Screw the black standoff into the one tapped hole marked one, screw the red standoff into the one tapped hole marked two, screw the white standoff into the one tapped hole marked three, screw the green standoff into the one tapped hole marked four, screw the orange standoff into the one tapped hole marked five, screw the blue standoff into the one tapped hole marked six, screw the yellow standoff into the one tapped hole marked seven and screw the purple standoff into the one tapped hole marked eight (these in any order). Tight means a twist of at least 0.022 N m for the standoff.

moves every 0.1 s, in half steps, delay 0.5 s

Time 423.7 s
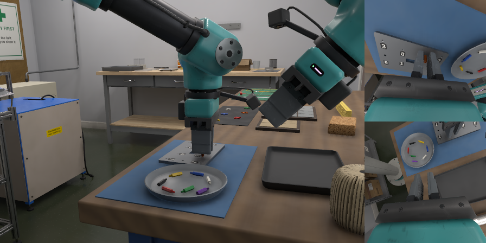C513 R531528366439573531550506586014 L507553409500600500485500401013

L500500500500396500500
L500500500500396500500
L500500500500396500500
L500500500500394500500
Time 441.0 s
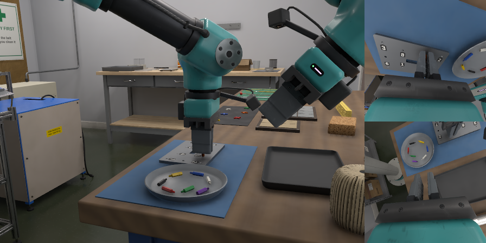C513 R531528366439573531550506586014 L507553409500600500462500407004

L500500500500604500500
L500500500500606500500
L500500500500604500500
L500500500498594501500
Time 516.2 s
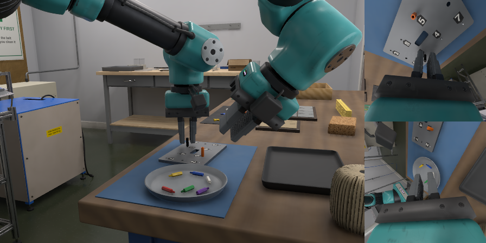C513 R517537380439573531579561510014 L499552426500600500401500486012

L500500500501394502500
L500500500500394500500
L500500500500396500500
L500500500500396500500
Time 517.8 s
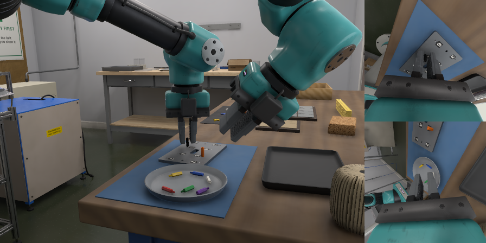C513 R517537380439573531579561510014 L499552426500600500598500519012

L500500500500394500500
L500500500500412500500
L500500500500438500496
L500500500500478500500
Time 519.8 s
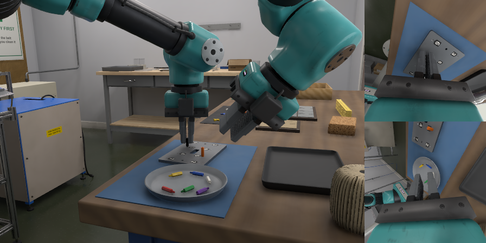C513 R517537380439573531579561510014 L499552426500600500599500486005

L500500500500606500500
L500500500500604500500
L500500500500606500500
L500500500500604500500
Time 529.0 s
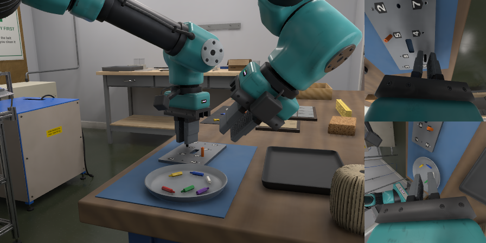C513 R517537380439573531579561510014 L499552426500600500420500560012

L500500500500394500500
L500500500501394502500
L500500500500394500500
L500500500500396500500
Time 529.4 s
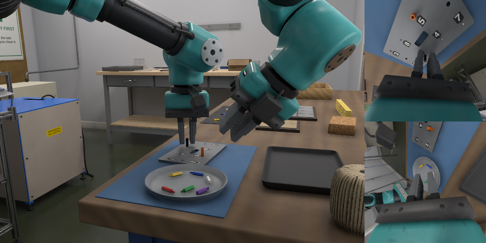C513 R517537380439573531579561510014 L499552426500600500400500496012

L500500500500396500500
L502500499500396500500
L500500500500394500500
L500500500500394500500
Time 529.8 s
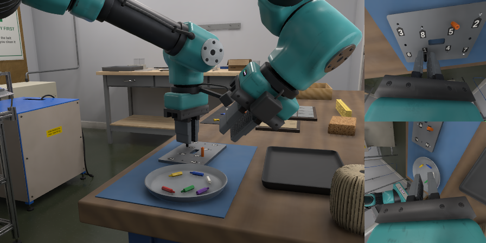C513 R517537380439573531579561510014 L499552426500600500441500419012

L500500500500394500500
L500500500500396500500
L500500500500396500500
L500500500500394500500
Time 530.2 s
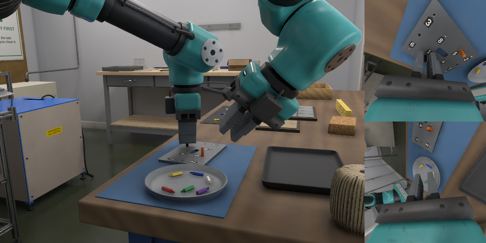C513 R517537380439573531579561510014 L499552426500600500516500401012

L500500500500394500500
L500500500500398500500
L500500500500394500500
L500500500500394500500
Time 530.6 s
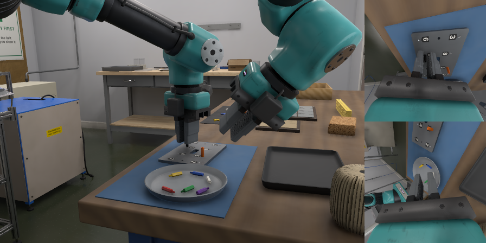C513 R517537380439573531579561510014 L499552426500600500582500443012

L500500500500394500500
L500500500500396500500
L500500500500396500500
L500500500500396500500
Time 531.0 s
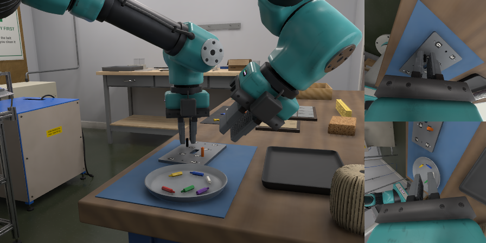C513 R517537380439573531579561510014 L499552426500600500598500518012

L500500500500398500500
L500500500500414500500
L500500500500438500496
L500500500500478500500
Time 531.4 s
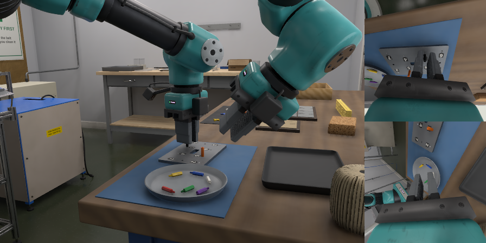C513 R517537380439573531579561510014 L499552426500600500563500578012

L500500500500520500500
L500500500500558500497
L500500500500586500500
L500500500500602500500
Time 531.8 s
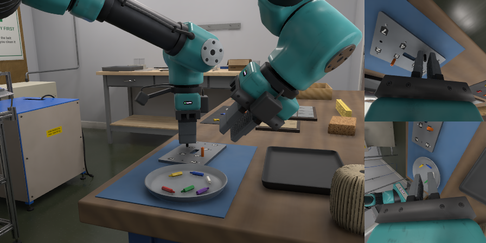C513 R517537380439573531579561510014 L499552426500600500494500600012

L500500500500606500500
L500500500500606500500
L500500500500604500504
L500500500500606500500
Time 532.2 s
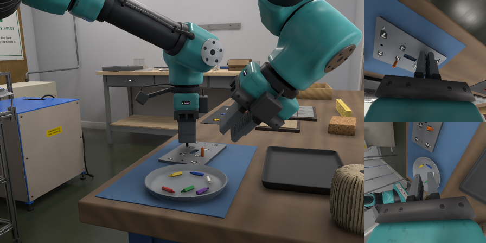C513 R517537380439573531579561510014 L499552426500600500512500599005

L500500500500606500500
L501500502500606500500
L501500502500606500500
L500500500500606500500
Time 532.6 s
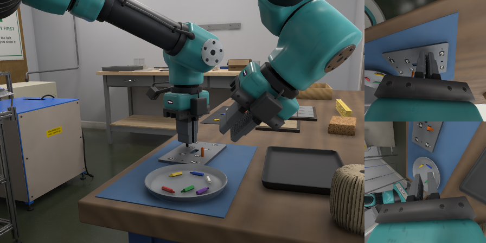C513 R517537380439573531579561510014 L499552426500600500573500568005

L500500500500606500500
L500500500500604500500
L500500500500604500500
L500500500500604500500
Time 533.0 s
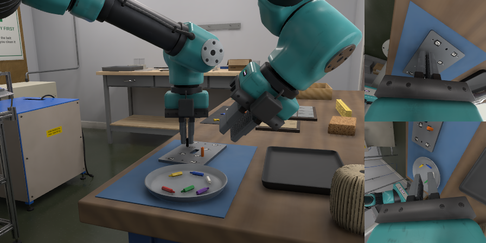C513 R517537380439573531579561510014 L499552426500600500600500496005

L500500500500606500500
L500500500498606501500
L500500500498606501500
L500500500500604500500
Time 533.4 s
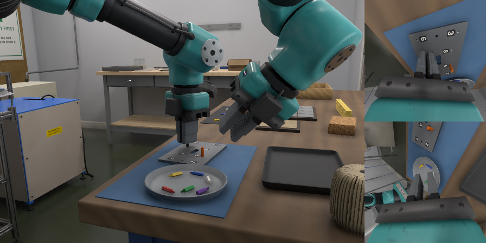C513 R517537380439573531579561510014 L499552426500600500559500419005

L500500500500604500500
L499500498500606500500
L499500498499606498500
L502500499500602500500
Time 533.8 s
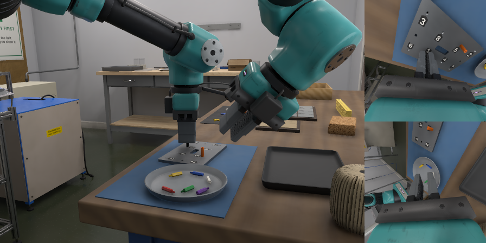C513 R517537380439573531579561510014 L499552426500600500482500402005

L500500500500604500500
L500500500500606500500
L500500500500604500500
L500500500500606500500
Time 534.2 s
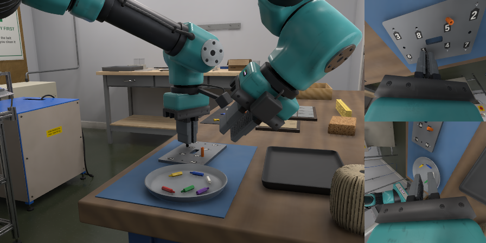C513 R517537380439573531579561510014 L499552426500600500417500444005

L500500500500594500500
L500500500500570500500
L500500500500546500500
L500500500498520501500
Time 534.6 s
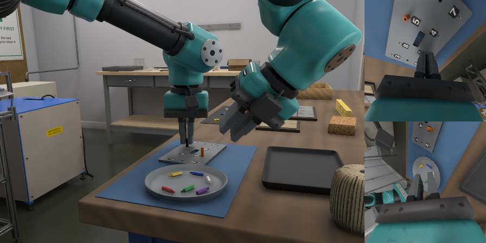C513 R517537380439573531579561510014 L499552426500600500402500519005

hold
L500500500500500500500
hold
hold
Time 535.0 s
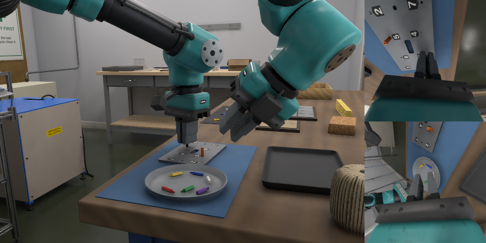C513 R517537380439573531579561510014 L499552426500600501431500573005

L501500502500480500510
L501500502500456500508
L500500500500430500500
L500500500500408500500
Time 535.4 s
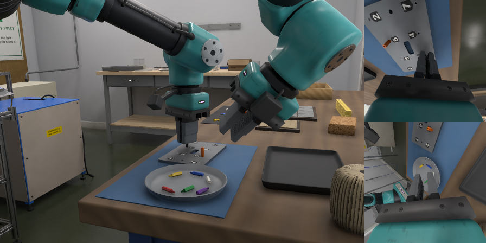C513 R517537380439573531579561510014 L499552426500600500435500576005

L500500500500396500500
L500500500500394500500
L500500500500394500500
L500500500501394502500
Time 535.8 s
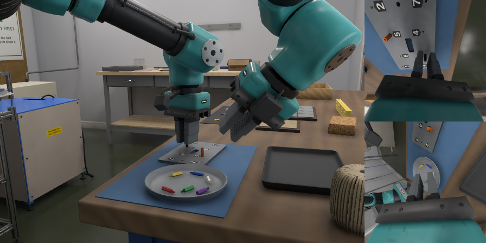C513 R517537380439573531579561510014 L499552426500600500420500560013

L500500500501396502500
L500500500500394500500
L500500500500396500500
L500500500500394500500
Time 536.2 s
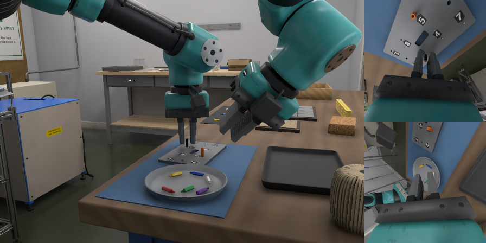C513 R517537380439573531579561510014 L499552426500600500400500496013

L500500500500394500500
L500500500501394502500
L500500500501394502500
L500500500500394500500
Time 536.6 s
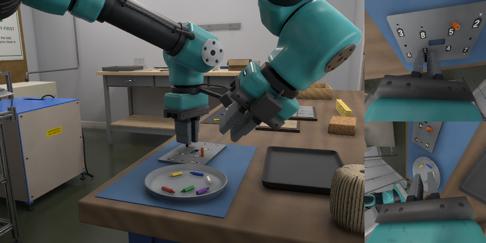C513 R517537380439573531579561510014 L499552426500600500440500420013

L500500500500396500500
L500500500500396500500
L500500500502394499500
L500500500500396500500
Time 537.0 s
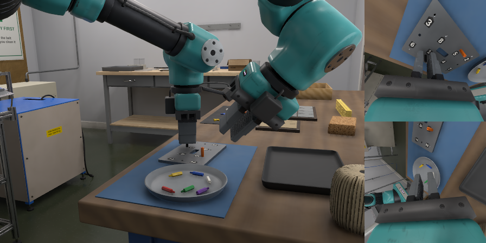C513 R517537380439573531579561510014 L499552426500600500517500401013

L500500500500396500500
L500500500500394500500
L500498500500394500500
L500500500500396500500
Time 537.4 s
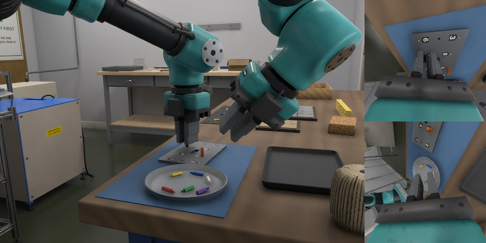C513 R517537380439573531579561510014 L499552426500600500576500435013

L500500500500394500500
L500500500500394500500
L500500500500396500500
L500500500501394502500
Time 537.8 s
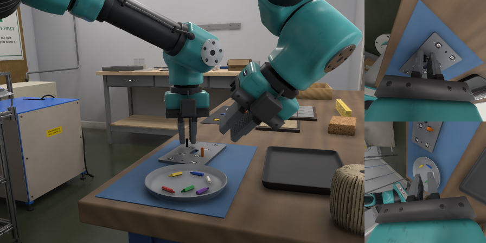C513 R517537380439573531579561510014 L499552426500600500600500509013

L500500500501394502500
L500500500500414500500
L500500500500440500496
L500500500500478500500
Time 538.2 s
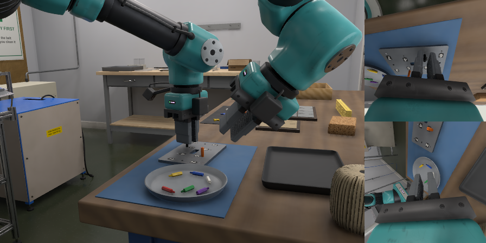C513 R517537380439573531579561510014 L499552426500600500555500583013

L500500500500520500496
L500500500500560500497
L500500500500588500500
L500500500500602500500
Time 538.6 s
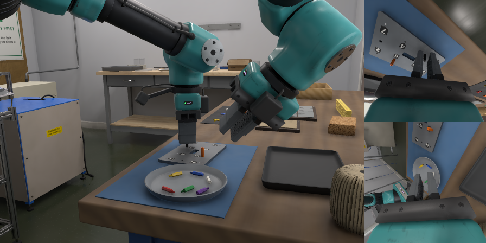C513 R517537380439573531579561510014 L499552426500600500489500599013

L500500500499606498500
L500500500499606498500
L501500502500606500500
L501500502500604500500
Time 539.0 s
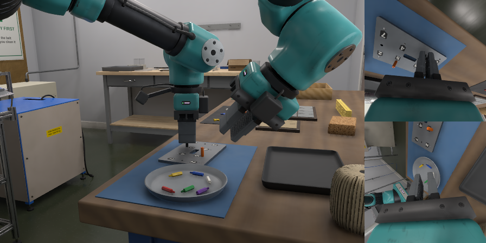C513 R517537380439573531579561510014 L499552426500600500512500599005

L500500500500606500500
L500500500500604500500
L500500500500606500500
L500500500500606500500
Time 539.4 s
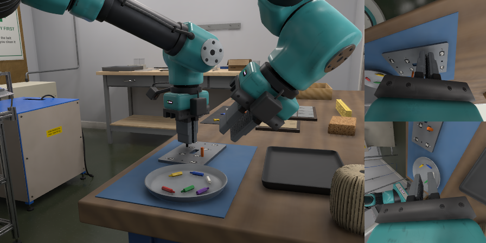C513 R517537380439573531579561510014 L499552426500600500580500561005

L500500500500606500500
L500500500500604500500
L500500500500606500500
L500500500500606500500
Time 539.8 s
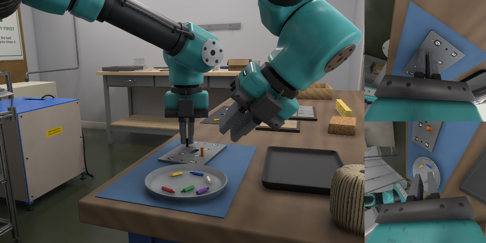C513 R517537380439573531579561510014 L499552426500600500599500486005

L500500500498604501500
L500500500498604501500
L500500500500606500500
L502500499500604500500
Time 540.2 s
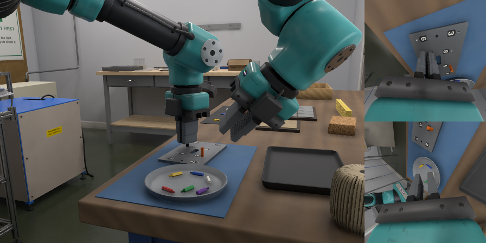C513 R517537380439573531579561510014 L499552426500600500559500419005

L502500499500606500500
L500500500500606500500
L499500498499604498500
L499500498500604500500
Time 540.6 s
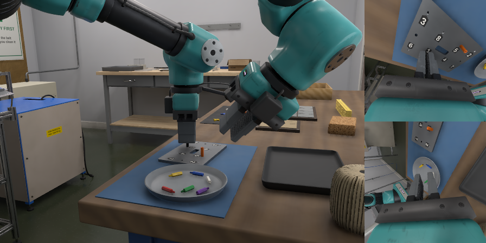C513 R517537380439573531579561510014 L499552426500600500483500401005

L500500500500606500500
L500500500498606501500
L500500500498606501500
L500500500500606500500
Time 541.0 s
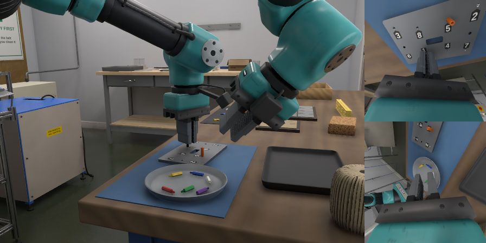C513 R517537380439573531579561510014 L499552426500600500418500443005

L500500500500594500500
L500500500500572500500
L500500500500542500500
L500500500500520500500
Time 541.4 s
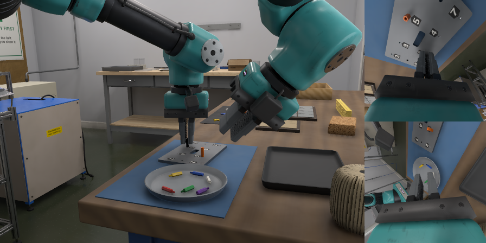C513 R517537380439573531579561510014 L499552426500600500400500509005

hold
hold
L498500501500482500510
L498500501500460500508
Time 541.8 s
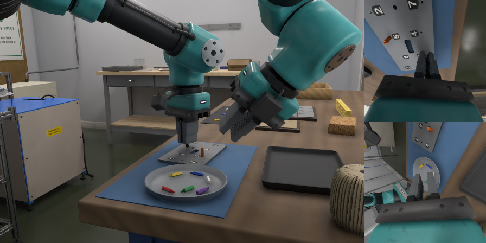C513 R517537380439573531579561510014 L499552426500600500431500573005

L500500500500432500500
L500500500500408500500
L500500500500398500500
L500500500500398500500
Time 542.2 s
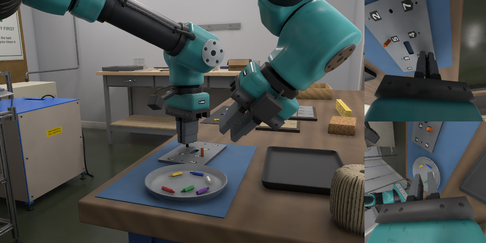C513 R517537380439573531579561510014 L499552426500600500434500575005

L500500500500396500500
L500500500500396500500
L500500500501396502500
L500500500501394502500
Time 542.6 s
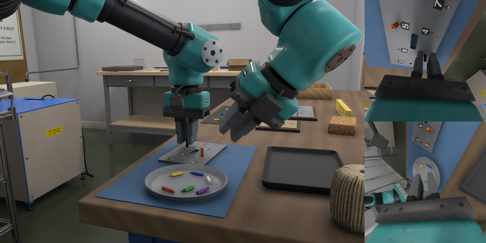C513 R517537380439573531579561510014 L499552426500600500407500537013

L500500500502394499500
L500500500502396499500
L500500500500398500500
L500502500498396501500
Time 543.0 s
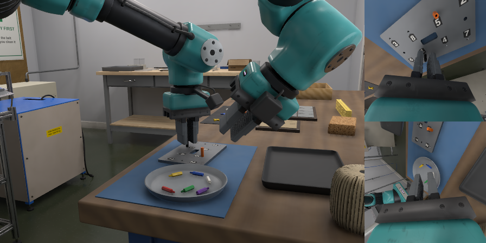C513 R517537380439573531579561510014 L499552426500600500408500460013

L500500500500396500500
L500500500500396500500
L500500500500398500500
L500502500500396500500
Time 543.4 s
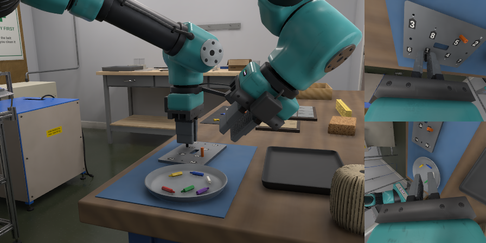C513 R517537380439573531579561510014 L499552426500600501474501403013

L500500500500394500500
L500498500500396500500
L500500500500396500500
L500500500500396500500
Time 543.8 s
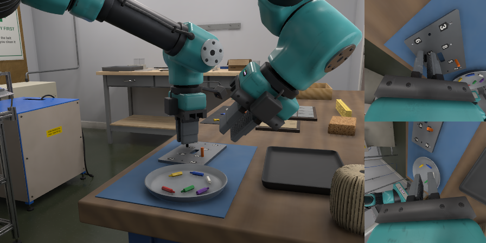C513 R517537380439573531579561510014 L499552426500600500542500409013

L500500500500394500500
L500500500500396500500
L500500500500396500500
L500500500500394500500
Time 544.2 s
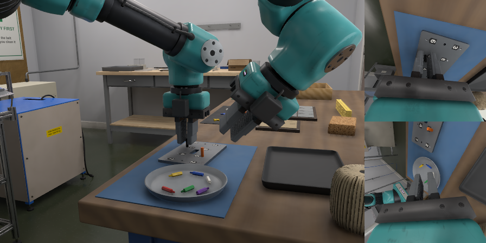C513 R517537380439573531579561510014 L499552426500600500594500465013

L500500500500394500500
L500500500501396502500
L500500500501396502500
L502500499500400500500
